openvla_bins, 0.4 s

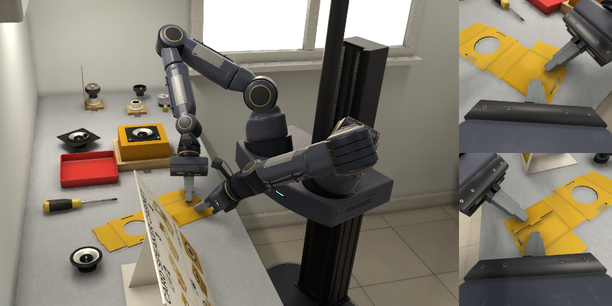R -118 131 1528, 3 94 -34, -100 -1 -9, 0. L -85 153 1482, -72 41 56, 41 -40 82, 0. Base. Camera 854, 5 -88 -47

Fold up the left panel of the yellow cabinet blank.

125 112 124 125 176 148 1 128 128 128 128 128 128 0 128 128 128
